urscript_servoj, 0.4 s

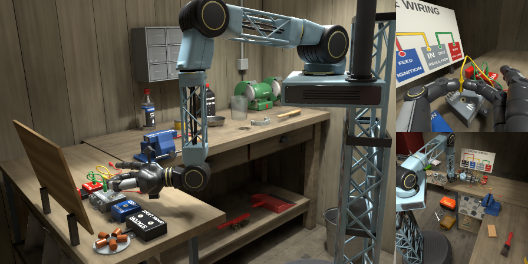R joints -49 74 5 102 39 -85 91, 666 507 87, 98 20 -9, 18 -97 -12, 4, tips 0 -16 158, 30 93 177, 0 11 161, -30 93 177. Torso joints 715. Base. Camera 32 1384 510, 34 -91 -25, -94 -34 -4
servoj([-0.8526, 1.2954, 0.0889, 1.7886, 0.6846, -1.4856, 1.5919])
rq_move(249)
set_thumb([0.000, -0.016, 0.158])
set_index([0.030, 0.093, 0.177])
set_middle([0.000, 0.011, 0.161])
set_ring([-0.030, 0.093, 0.177])
set_torso([0.715])
set_base([0.000, 0.000, 0.0000])

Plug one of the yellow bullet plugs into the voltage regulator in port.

servoj([-0.8703, 1.3041, 0.0492, 1.8117, 0.6302, -1.4976, 1.5690])
rq_move(255)
set_thumb([0.000, -0.007, 0.153])
set_middle([0.000, -0.004, 0.152])
set_base([0.000, 0.000, 0.0001])
